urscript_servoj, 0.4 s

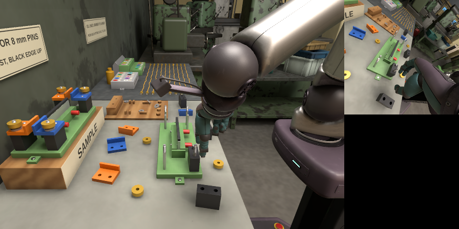R joints -64 25 -39 100 -16 80 127, 419 121 127, 1 0 -100, -11 -99 0, 35, tips 16 22 124, 23 73 125, 6 73 125, -10 40 65, -21 39 58. Torso joints 625. Base. Camera 502 531 408, -3 -90 -44, -100 2 1
servoj([-1.1166, 0.4409, -0.6726, 1.7525, -0.2802, 1.3953, 2.2246])
rq_move(161)
set_thumb([0.016, 0.022, 0.124])
set_index([0.023, 0.073, 0.125])
set_middle([0.006, 0.073, 0.125])
set_ring([-0.010, 0.040, 0.065])
set_little([-0.021, 0.039, 0.058])
set_torso([0.625])
set_base([0.000, 0.000, 0.0000])

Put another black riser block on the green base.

servoj([-1.1331, 0.6117, -0.6063, 1.6803, -0.1289, 1.3940, 2.3615])
rq_move(168)
set_thumb([0.015, 0.021, 0.125])
set_index([0.023, 0.073, 0.126])
set_middle([0.006, 0.073, 0.126])
set_ring([-0.010, 0.040, 0.066])
set_little([-0.021, 0.039, 0.059])
